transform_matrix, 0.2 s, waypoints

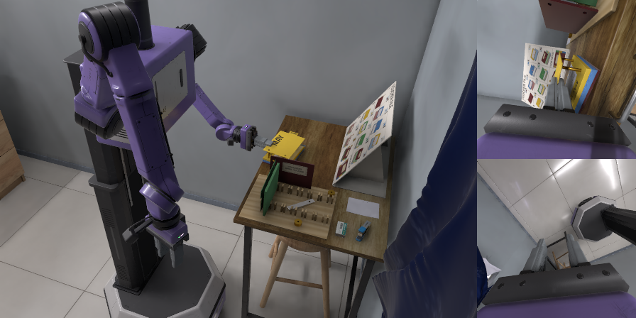R 297 -380 201, 0 0 -100, -94 35 0, 40. L 348 352 61, 98 -18 0, 0 0 -100, 1. Base. Camera 659 -935 992, -26 75 -61, 94 33 1
right matrix: -0.351 -0.936 -0.004 0.297 -0.936 0.351 0.000 -0.380 0.001 0.003 -1.000 0.201; gripper: 0.040
left matrix: -0.178 0.002 0.984 0.348 -0.984 -0.001 -0.178 0.352 0.001 -1.000 0.002 0.061; gripper: 0.001
base: 0.000 0.000 0.000

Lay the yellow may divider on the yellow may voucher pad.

right matrix: -0.351 -0.936 -0.004 0.298 -0.936 0.351 0.000 -0.380 0.002 0.003 -1.000 0.201
left matrix: -0.178 0.002 0.984 0.348 -0.984 0.000 -0.178 0.352 -0.001 -1.000 0.002 0.055; gripper: 0.000
